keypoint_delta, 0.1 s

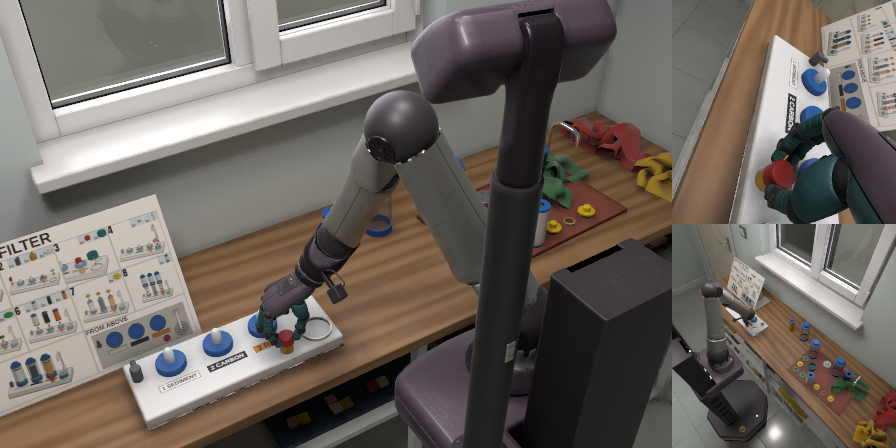R -133 997 957, 0 100 2, -97 1 -23, 21, tips 16 29 124, 24 64 125, 6 66 125, -10 43 57, -22 41 52. Base. Camera 1868, -2 61 79, 100 4 0

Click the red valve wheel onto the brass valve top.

R500507499485500497515500504t501522493i499489497m500488496r500499500l500500499 B500500500
